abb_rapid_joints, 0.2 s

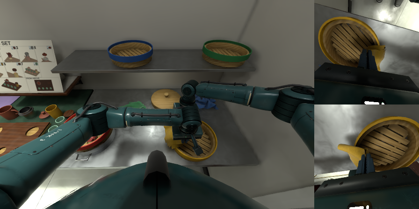R joints 77 30 -98 84 91 -78 -128, 459 -129 104, -18 5 -98, 1 -100 -6, 3. L joints 64 -3 -90 88 57 -85 92, 365 -127 108, 12 -9 -99, -1 100 -10, 4. Torso joints 482. Base. Head 0 46. Camera 110 0 611, 70 0 -72, 0 -100 0
T_ROB_R: MoveAbsJ [76.9,30.3,-97.8,84.1,90.6,-78.2,-127.5], vmax, fine, tool0;
T_ROB_R: g_MoveTo 3.1;
T_ROB_L: MoveAbsJ [63.9,-2.9,-90.3,88.1,56.7,-84.9,92.3], vmax, fine, tool0;
T_ROB_L: g_MoveTo 3.6;
Set_torso [481.6];
Set_base [0.0,0.0,0.0];
Set_head [-0.1,45.8];

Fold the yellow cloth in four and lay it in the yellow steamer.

T_ROB_R: MoveAbsJ [75.6,32.8,-97.8,83.9,90.2,-77.1,-130.4], vmax, fine, tool0;
T_ROB_R: g_MoveTo 3.2;
T_ROB_L: MoveAbsJ [62.5,-5.8,-90.7,83.8,55.5,-82.8,91.5], vmax, fine, tool0;
T_ROB_L: g_MoveTo 5.2;
Set_base [0.1,0.1,0.0];
Set_head [0.1,45.7];
